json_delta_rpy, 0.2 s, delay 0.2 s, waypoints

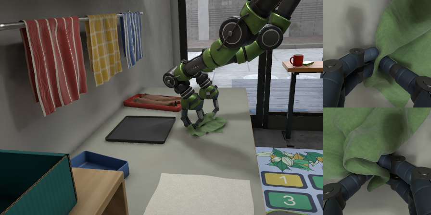R 494 -92 21, 0 14 -99, 95 31 5, 0, tips 0 -10 147, 12 8 148, -12 7 148. L 533 25 20, 3 -14 -99, -100 5 -4, 0, tips 0 11 145, 12 -7 147, -12 -7 147. Base. Camera 161 1120 515, 40 -85 -33, -91 -40 -6

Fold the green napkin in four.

{"right": {"position": {"x": 0.5, "y": -5.3, "z": 5.4}, "rotation": {"roll": 0.0, "pitch": -2.5, "yaw": -1.0}, "thumb": {"thumb_x": 0.0, "thumb_y": 12.7, "thumb_z": -4.8}, "index": {"index_x": 0.0, "index_y": -11.2, "index_z": -3.5}, "middle": {"middle_x": 0.0, "middle_y": -10.7, "middle_z": -3.7}}, "left": {"position": {"x": -1.9, "y": 3.2, "z": 6.9}, "rotation": {"roll": -0.5, "pitch": -0.6, "yaw": 0.2}, "thumb": {"thumb_x": 0.0, "thumb_y": -3.0, "thumb_z": -0.2}, "index": {"index_x": 0.0, "index_y": 3.8, "index_z": -0.5}, "middle": {"middle_x": 0.0, "middle_y": 4.8, "middle_z": -0.1}}, "base": {"forward": 0.0, "left": 0.3, "turn_left": 0.0}}
